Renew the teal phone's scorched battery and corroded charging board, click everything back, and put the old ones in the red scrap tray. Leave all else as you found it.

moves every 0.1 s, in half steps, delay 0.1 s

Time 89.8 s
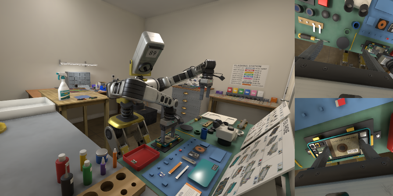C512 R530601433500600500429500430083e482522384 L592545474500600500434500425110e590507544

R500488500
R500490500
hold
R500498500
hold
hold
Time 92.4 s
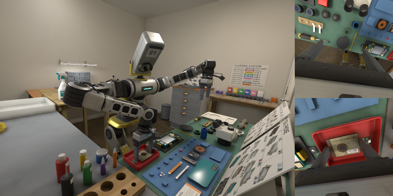C512 R495606399500600500431500427083e430529378 L592545474500600500434500425110e590507544

hold
R499500502500500500507
hold
R500500500
hold
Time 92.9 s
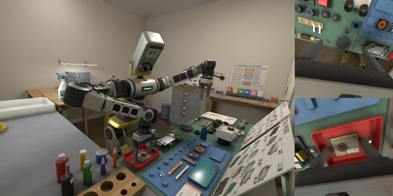C512 R495606399500600500431500427090e430529378 L592545474500600500434500425110e590507544

hold
hold
R500474500
R502450496500502500500
R511454483500514500500
R521472468503530499460
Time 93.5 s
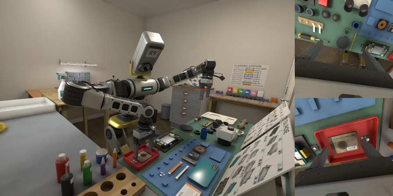C512 R495599398500600500430500429090e428527378 L592545474500600500434500425110e590507544

R523486464504550500460e512488499
R521494468506568501460
R524498465507576499466
R528500458507576499500
R530500455506576501500
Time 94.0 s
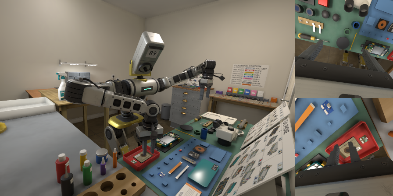C512 R502596389502600505403503478017e432526378 L592545474500600500434500425110e590507544

R530500455506576501500
R527500456505574498500e517494497
R525504459505574498500
R527512460504568500500
R528522458504560500500
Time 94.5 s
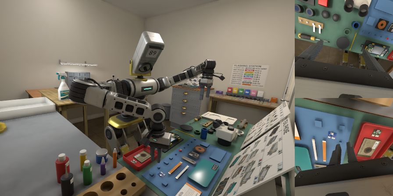C512 R509597377506599508412502547017e437526377 L592545474500600500434500425110e590507544

R523530464503548499500
R515534474503538499500
R509522487502522501500
hold
R500500500498500499500
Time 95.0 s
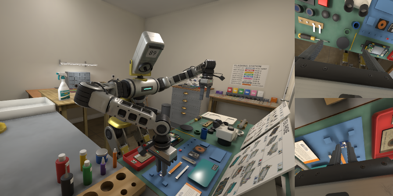C512 R514604370509599509433499574017e441528376 L592545474500600500434500425110e590507544

hold
hold
R499508502
R498516504500500500497
R498514504
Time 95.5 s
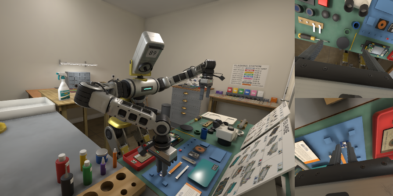C512 R514605370509599508433500574017e441528376 L592545474500600500434500425110e590507544

R500504500500500500497
hold
R500500500500500500497
hold
R500500500
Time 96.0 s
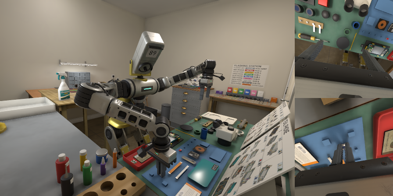C512 R514606370509599508433500574009e441529376 L592545474500600500434500425110e590507544

R500496500
R500494500
R500490500
R500488500
hold
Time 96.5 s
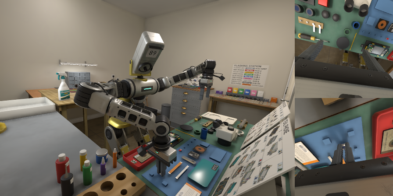C512 R514604370509599508433500574009e441528376 L592545474500600500434500425110e590507544

R500498500
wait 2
R502482521500498500500
R504466545499498502500e501478503
R507464566496498503500e507470504
R508472585495496504500e517476502
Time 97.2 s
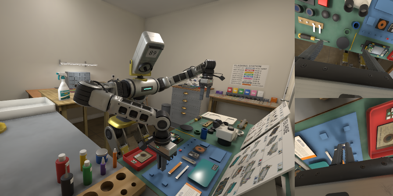C512 R514599377508599507432500574009e441524376 L592545474500600500434500425110e590507544

R510486595495496506500
R511496598495496504500
R511500598495496504500
R510500599497496505500
R510500599497496505500e571478511
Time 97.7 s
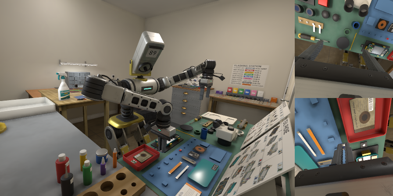C512 R517596403503600502429501571009e453520377 L592545474500600500434500425110e590507544

R510504595495496504500e578480515
R508510576495496504500
R506516555
R502512528
R500504509
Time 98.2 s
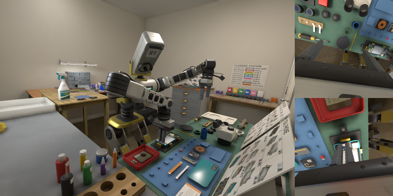C512 R519599423500600499427500569009e468518380 L592545474500600500434500425110e590507544

hold
hold
R501506498496498495497
R501508498490498493500
R500506500
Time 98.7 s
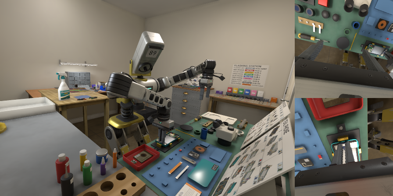C512 R519600423503600496427505568008e469518380 L592545474500600500434500425110e590507544

R501502503
R501502503502500501500
R501500503504500502500
R501500503504500505500
R501500503506500505500
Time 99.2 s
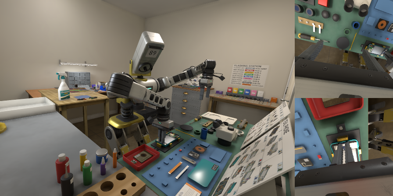C512 R519600423501600497427503568008e469518380 L592545474500600500434500425110e590507544

hold
hold
R502500501500500500506
hold
hold
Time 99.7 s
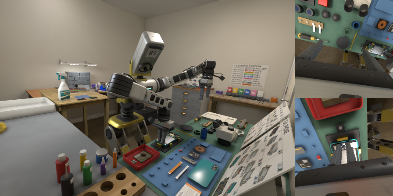C512 R520600424500600498427501568014e469519380 L592545474500600500434500425110e590507544

R500494500
R500488500
R500490500
hold
hold
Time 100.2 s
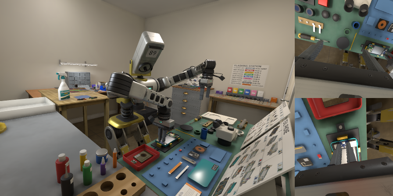C512 R520598424500600498427501568014e469518380 L592545474500600500434500425110e590507544

R500492500
R500484496
R505484478500496500500
R508488457500490500540
R513492444500470500540
R514496433497452501540e474502494
